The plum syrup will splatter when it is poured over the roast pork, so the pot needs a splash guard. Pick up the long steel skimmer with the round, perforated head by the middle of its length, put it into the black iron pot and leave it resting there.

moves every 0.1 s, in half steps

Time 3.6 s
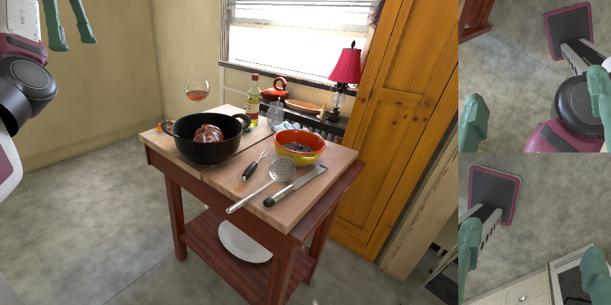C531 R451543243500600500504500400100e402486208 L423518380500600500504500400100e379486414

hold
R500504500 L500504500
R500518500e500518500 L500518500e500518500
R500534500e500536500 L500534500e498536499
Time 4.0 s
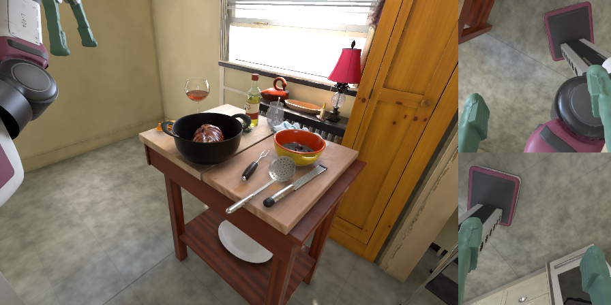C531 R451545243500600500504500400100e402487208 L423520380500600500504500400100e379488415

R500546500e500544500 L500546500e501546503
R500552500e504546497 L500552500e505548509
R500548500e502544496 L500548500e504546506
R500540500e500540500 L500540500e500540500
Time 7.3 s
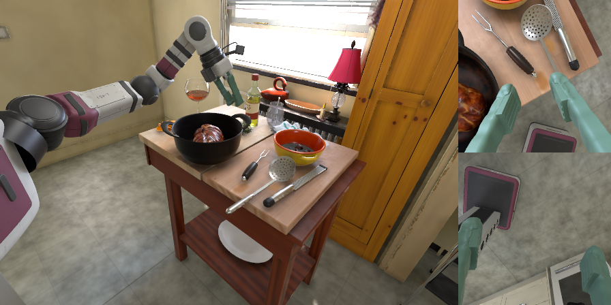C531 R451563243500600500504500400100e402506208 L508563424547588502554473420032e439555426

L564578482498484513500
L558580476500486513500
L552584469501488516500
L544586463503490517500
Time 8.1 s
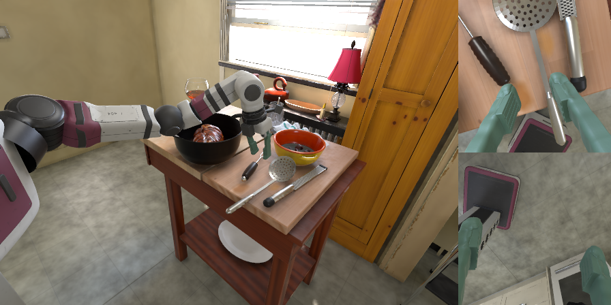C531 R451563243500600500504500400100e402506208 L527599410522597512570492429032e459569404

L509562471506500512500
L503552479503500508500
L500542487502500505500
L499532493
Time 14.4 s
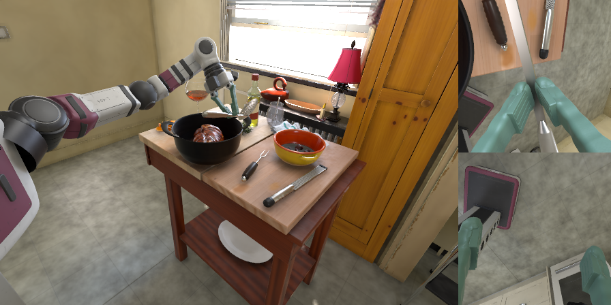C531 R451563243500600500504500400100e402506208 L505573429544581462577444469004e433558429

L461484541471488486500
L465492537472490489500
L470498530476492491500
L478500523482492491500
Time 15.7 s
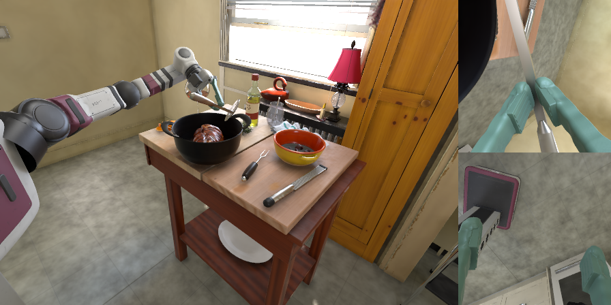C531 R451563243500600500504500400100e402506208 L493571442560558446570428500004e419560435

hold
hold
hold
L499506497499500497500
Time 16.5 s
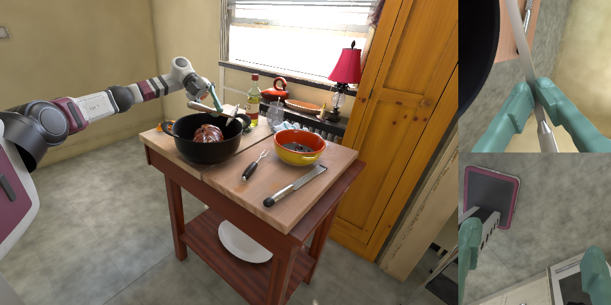C531 R451563243500600500504500400100e402506208 L492578441566552445562422501004e410565436

L491560491495502482500
L493562492496502489500
L494558493499502497500
L495552496500504504500
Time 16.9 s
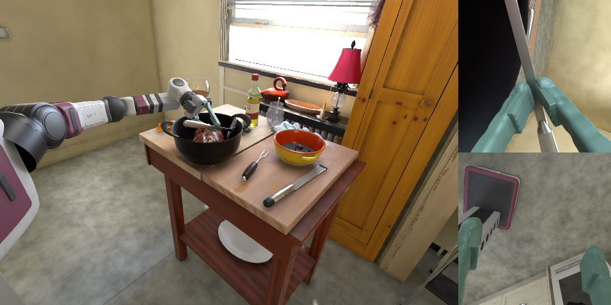C531 R451563243500600500504500400100e402506208 L491589439569544443555417503004e405574435

L495546497500504509500
L496536500503504512500
L496526503502504514500
L496518503500504513500
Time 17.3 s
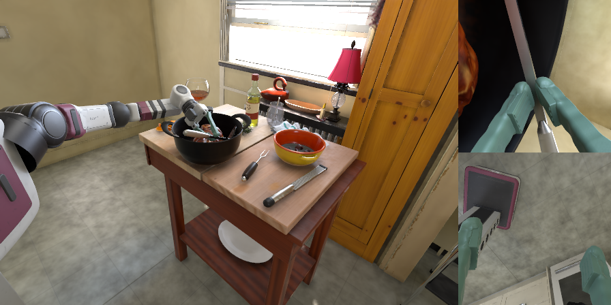C531 R451563243500600500504500400100e402506208 L490599439564549441561421500004e409577434

L496512503501502512500
L496508503502502510500
L496506503501502507500
L497504501502500505500
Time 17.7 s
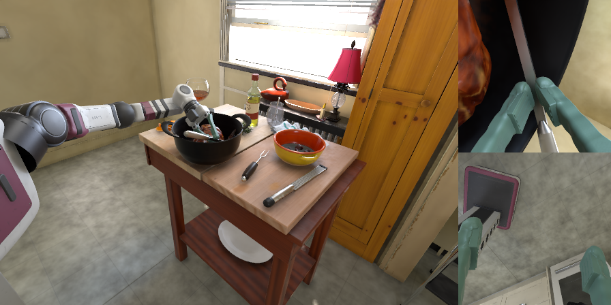C531 R451563243500600500504500400100e402506208 L489602440558555440567426498004e413577433

L499502502503500504500
L499500502
hold
hold
L500500500500500500516
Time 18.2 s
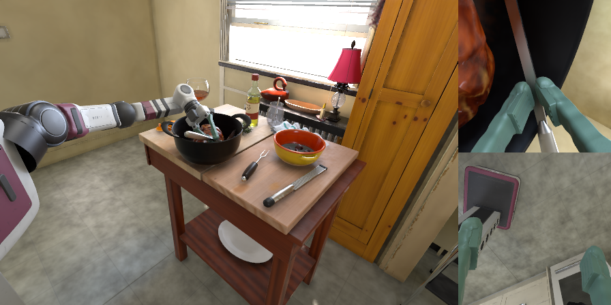C531 R451563243500600500504500400100e402506208 L489602440558557441569427497004e413576433

hold
hold
hold
hold
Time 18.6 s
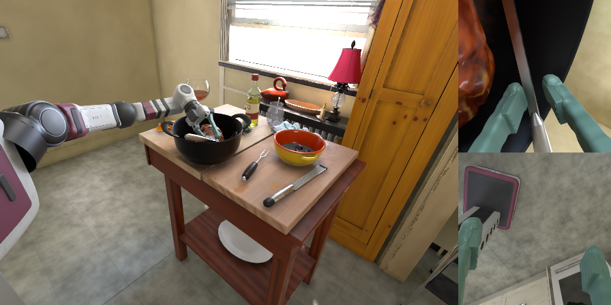C531 R451563243500600500504500400100e402506208 L489602440558556441569427497022e413577433

hold
L498498499
L494492504
L489484510
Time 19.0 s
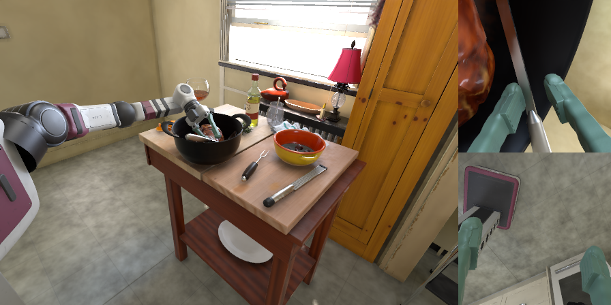C531 R451563243500600500504500400100e402506208 L489602441558557441569427497022e413576433

L483474516501500503500
L477462520503500504540
L475448515509500509540
L476436509515500516540
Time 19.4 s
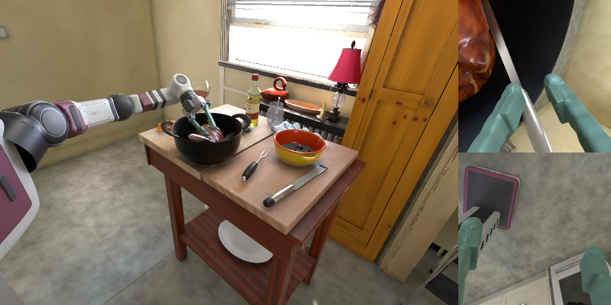C531 R451563243500600500504500400100e402506208 L484594444556560443571430495022e411570435

L477424502519500520540
L478420501521500521540
L480430500520502518540
L482442500516502514540
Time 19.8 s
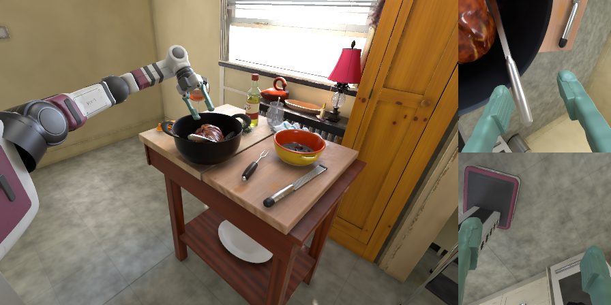C531 R451563243500600500504500400100e402506208 L480579445547574452580441486047e410556437

L488460501510500511540
L493474501507500508540
L496488500
hold
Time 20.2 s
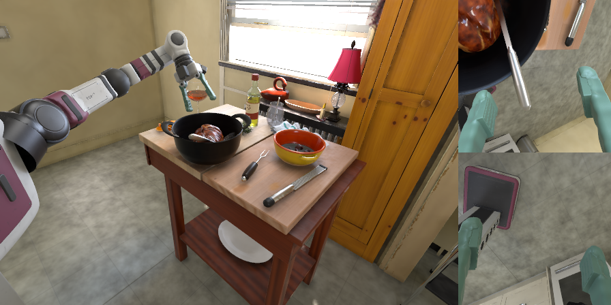C531 R451563243500600500504500400100e402506208 L477571445541581458584449482083e412551436

L500500500
hold
hold
hold
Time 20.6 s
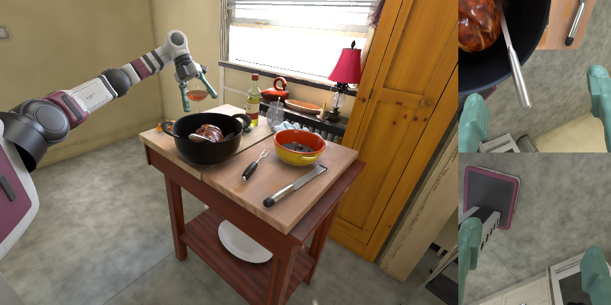C531 R451563243500600500504500400100e402506208 L477571445541581458584449482100e412551436

hold
hold
hold
hold
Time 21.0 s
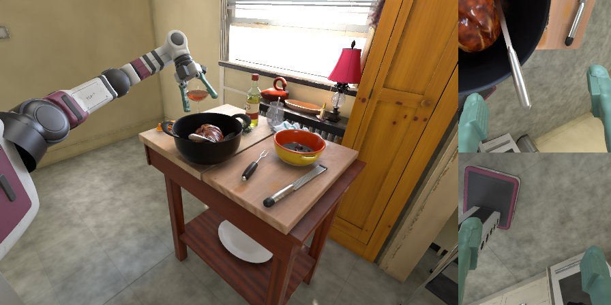C531 R451563243500600500504500400100e402506208 L477571445541581458584449482100e412552436

hold
hold
hold
hold
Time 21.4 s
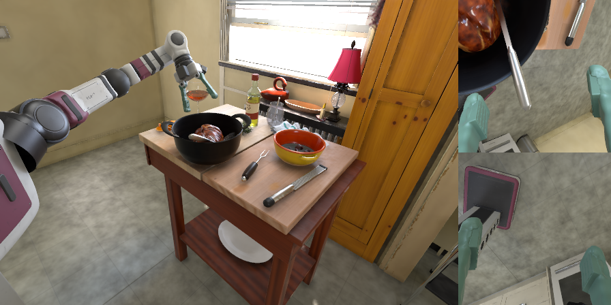C531 R451563243500600500504500400100e402506208 L477571445541581458584449482100e412552436

done
